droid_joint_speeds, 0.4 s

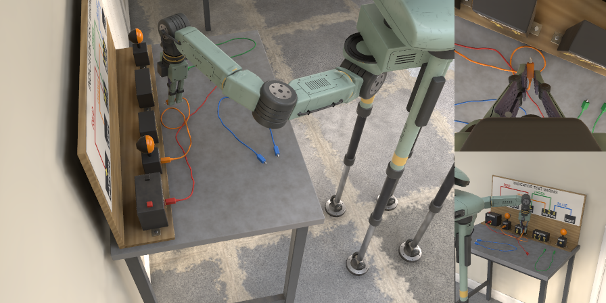R joints -34 106 82 90 82 97 102, 781 -108 926, 14 6 -99, 35 -94 0, 12. Torso joints 586. Base. Camera 763 974 1963, -8 -62 -78, -98 17 -3

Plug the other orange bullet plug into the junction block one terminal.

[0.30, -0.12, 0.09, -0.17, 0.12, -0.14, 0.66, 1.00, 0.000, 0.000, 0.000, 0.000]
